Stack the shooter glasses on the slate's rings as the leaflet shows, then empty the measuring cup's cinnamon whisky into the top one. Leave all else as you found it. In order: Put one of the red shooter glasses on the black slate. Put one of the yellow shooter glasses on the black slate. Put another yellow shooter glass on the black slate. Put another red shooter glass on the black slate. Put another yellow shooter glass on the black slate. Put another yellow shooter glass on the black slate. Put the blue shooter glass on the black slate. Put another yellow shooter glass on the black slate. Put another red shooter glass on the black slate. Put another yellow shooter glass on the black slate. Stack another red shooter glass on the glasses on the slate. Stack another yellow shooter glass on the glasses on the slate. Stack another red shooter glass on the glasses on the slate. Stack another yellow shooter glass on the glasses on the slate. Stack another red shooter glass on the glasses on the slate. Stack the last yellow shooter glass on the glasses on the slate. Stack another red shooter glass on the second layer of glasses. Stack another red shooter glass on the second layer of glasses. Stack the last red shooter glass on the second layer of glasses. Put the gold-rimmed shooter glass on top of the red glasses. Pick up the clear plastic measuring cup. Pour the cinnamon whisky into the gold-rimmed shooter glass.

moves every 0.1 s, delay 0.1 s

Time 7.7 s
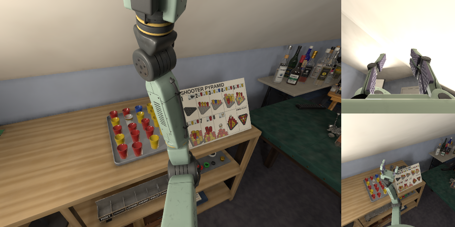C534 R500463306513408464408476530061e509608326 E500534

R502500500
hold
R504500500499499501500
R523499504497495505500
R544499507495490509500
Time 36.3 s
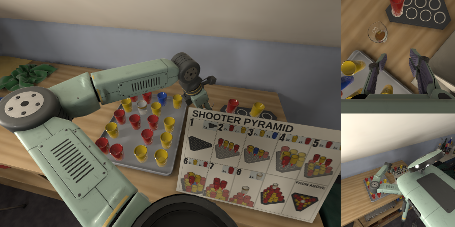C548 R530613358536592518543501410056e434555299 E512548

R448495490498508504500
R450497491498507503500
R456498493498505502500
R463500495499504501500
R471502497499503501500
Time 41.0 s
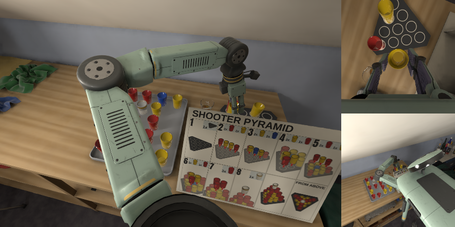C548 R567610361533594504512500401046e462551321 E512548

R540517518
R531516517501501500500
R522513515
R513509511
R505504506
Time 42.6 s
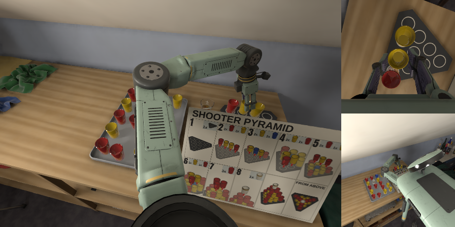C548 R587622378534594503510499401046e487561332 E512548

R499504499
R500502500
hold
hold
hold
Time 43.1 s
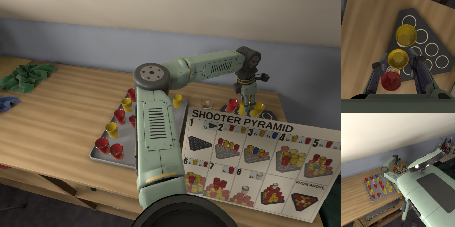C548 R587624378534594503510500401046e487562332 E512548

R500501500500500500510
hold
hold
R500500500
hold
hold
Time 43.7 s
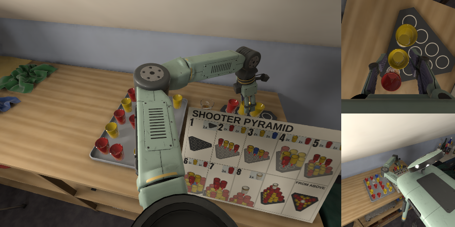C548 R587624378534594503510500401056e487562332 E512548

R499495500
R497487499
R491479498500501500500
R483475497500504501500
R472481496500506503500
R459491492499508508500
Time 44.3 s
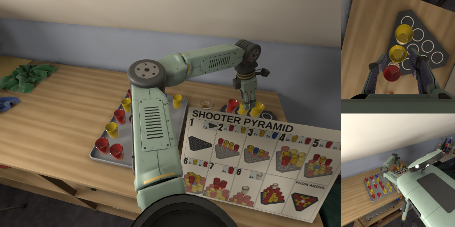C548 R583616377534594503508500400056e484559331 E512548

R449499490499508510500
R447504489500508508500
R446507490500508505500
R447507490499508501500
R448506490499509497500
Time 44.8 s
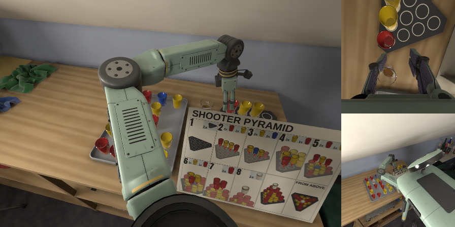C548 R561615373523597499495500400056e468555325 E512548

R448505489499510495500
R447502489498510493500
R447499489497510492500
R448497490497510491500
R448495490497510491500
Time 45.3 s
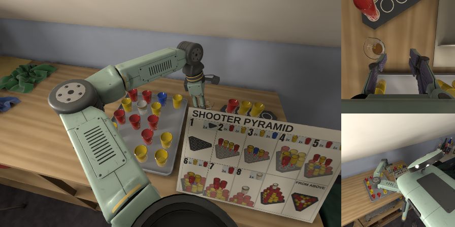C548 R531617367532595493477500403056e444562311 E512548

R448493489497509492500
R448492489497508494500
R449492490497508495500
R449493490497507495500
R451495490497506496500
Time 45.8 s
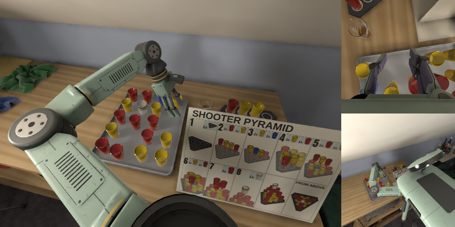C548 R504613361542589483461501408056e430569296 E512548

R456497491498505498500
R464500493
R471501495499502500500
R482501498499502500500
R491501499
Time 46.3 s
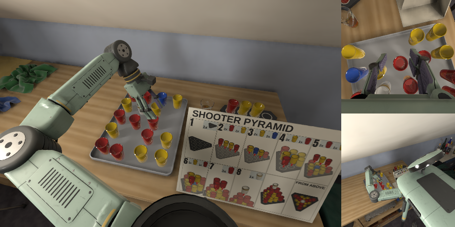C548 R484612357545587478455500411056e424572287 E512548

hold
hold
hold
R501508500500500500504
R501517500
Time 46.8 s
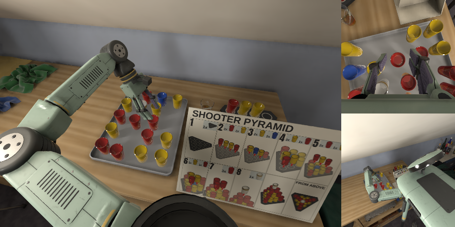C548 R480612356545586477454500411056e424572286 E512548

R500523500
R500524501501500501500
R500521500
R500516500500500500500
R500510500
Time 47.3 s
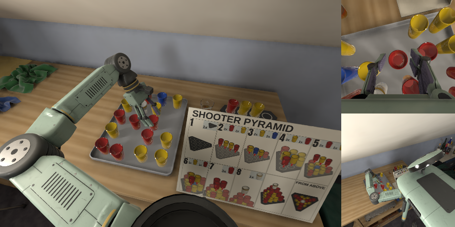C548 R481623356544587477454500411061e424577286 E512548

hold
hold
hold
R500500500500500500479
hold
hold
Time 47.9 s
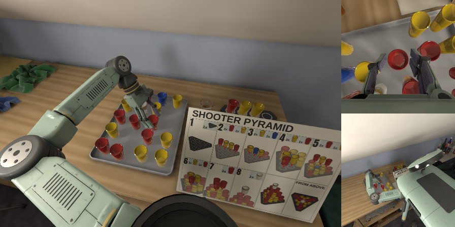C548 R481625356544587477454500411060e424579286 E512548

hold
hold
hold
R500500500500500500492
hold
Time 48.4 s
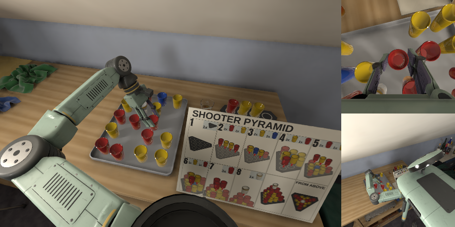C548 R481625356544587477454500411046e424579286 E512548

R500495500
R500486500
R500475500
R501466500
R505459500500498500500
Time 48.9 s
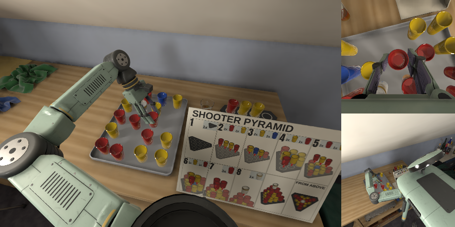C548 R481618356544587477454500411046e424576286 E512548

R511454500500496500500e502475503
R524461500500494500500e503476503
R540475499500494500500
R551487498500496500500
R553492498500497499500
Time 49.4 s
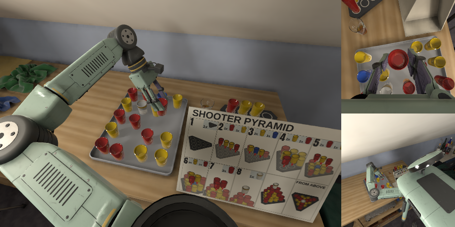C548 R494599356545587481461500408046e425564288 E512548

R553492497500496499500
R553492497500495499500
R555493497500493499500
R555494498500491499500e516486518
R555496498500490499500
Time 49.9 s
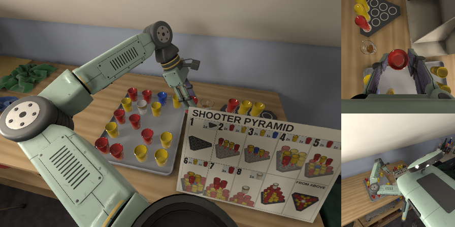C548 R519596355547587484468500405046e432560298 E512548

R555497498500490500500
R555500499500489500500
R554502500501489499500
R553504500501489499500
R554507501501489499500
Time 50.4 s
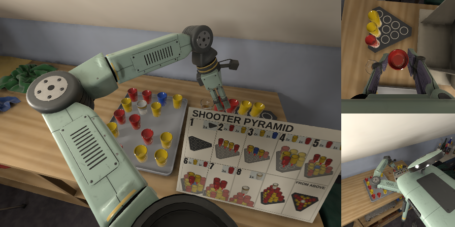C548 R550596354549587494488500401046e443553308 E512548

R554509502500489499500
R553511503500489500500
R551513504501489500500
R553515505501490500500
R552516506501491499500
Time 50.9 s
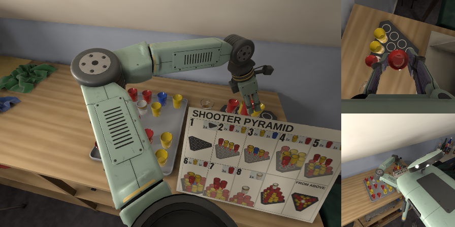C548 R578601355549587503507499400046e462547320 E512548

R551517508501491499500
R548519509501492500500
R548520510501493500500
R544521512501493499500
R538520514501494499500
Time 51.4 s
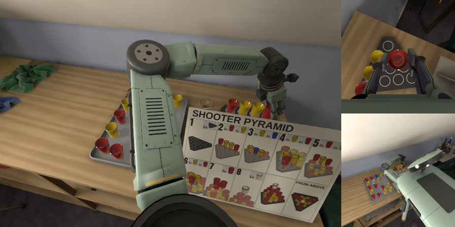C548 R605611359548587510521499402046e486546329 E512548

R530517514501495500500
R523514513501496500500
R514510510
hold
hold
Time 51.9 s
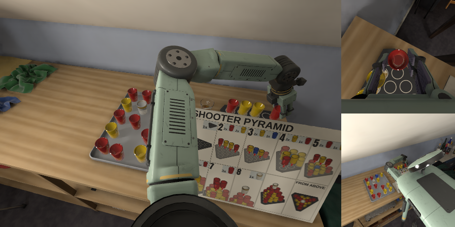C548 R618618364548587514527500404046e502551332 E512548

R499500501
hold
R499501505
R497503511
R495505516
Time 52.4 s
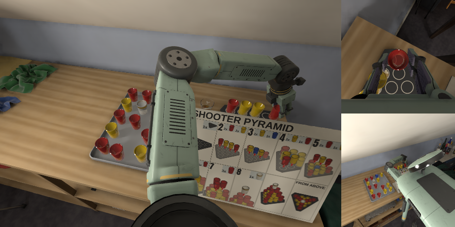C548 R617619366548587514527500404046e502551332 E512548

R494508517
R495508514
R498508507
R500507501
R500505500
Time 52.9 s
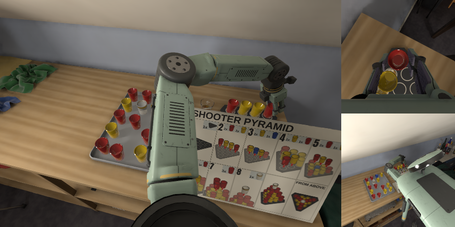C548 R615623372548587514527500404046e502555333 E512548

R499503500
hold
hold
R500501500500500500511
hold
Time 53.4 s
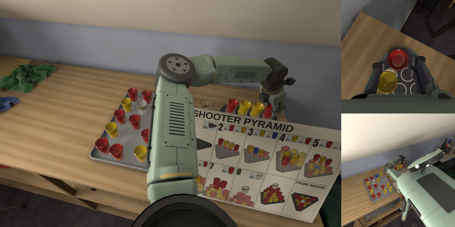C548 R615624372548587514527500404046e502556333 E512548

hold
hold
hold
hold
R499495500
R497487499
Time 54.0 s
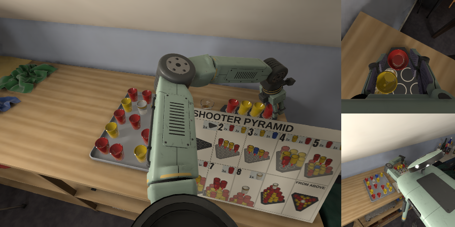C548 R615624372548587514527500404057e502556333 E512548

R492477498500499501500
R486470498
R476471501498496503500
R464480504497492507500
R454489508496490509500
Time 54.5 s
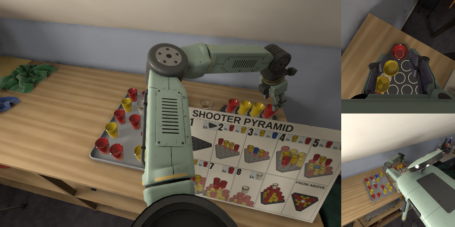C548 R607611372545588515532500405057e497549331 E512548

R448495511496490509500
R446499512496491508500e472497494
R446500512497491507500e470501494
R445501512497491506500
R446500512497491505500
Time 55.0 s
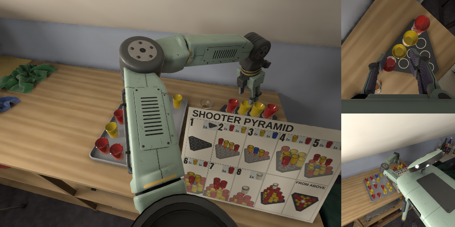C548 R580609377529594516547500412057e483544327 E512548

R445500511497491505500
R445500510497491504500e468506490
R446500509498491504500e468509490
R445501509498491503500
R447501507498492503500
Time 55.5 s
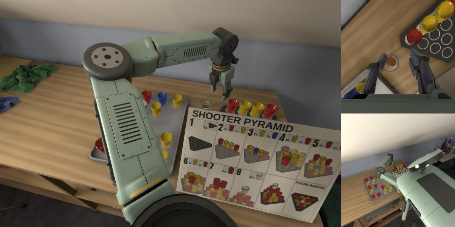C548 R554609382521596516560500420057e467545321 E512548

R445501507497492503500
R445502508497493503500
R446503509498494503500
R451504509498495502500
R455504509498496502500
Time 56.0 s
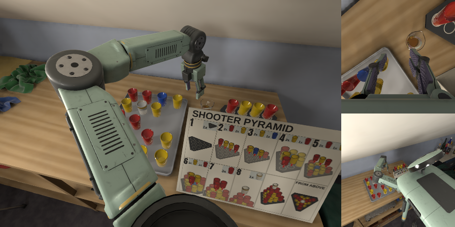C548 R523610387514598514571500429057e453544313 E512548

R463504509498497502500
R472503507499498502500
R482502505500498501500
hold
hold
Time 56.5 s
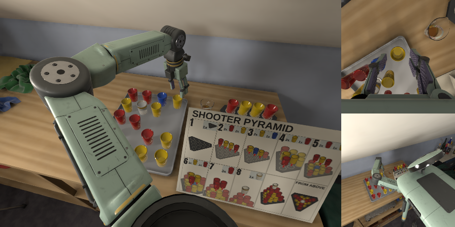C548 R508612390512599513574500432057e447546310 E512548

hold
hold
R500500500
R500502500500500500504
R500509501
R500517501
